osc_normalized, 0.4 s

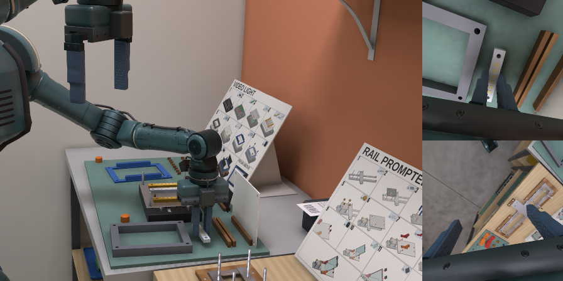R 333 -270 444, 0 0 -100, 43 90 0, 110. L 518 128 35, 0 0 -100, 97 24 0, 15. Base. Camera 431 -1147 620, 8 96 -28, 100 -7 4

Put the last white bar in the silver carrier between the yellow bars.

[0.000, 0.000, 0.000, 0.000, 0.000, 0.000, -1.00, -0.122, 0.329, 0.300, 0.003, 0.005, -0.739, 1.00, 0.000, 0.000, 0.000]
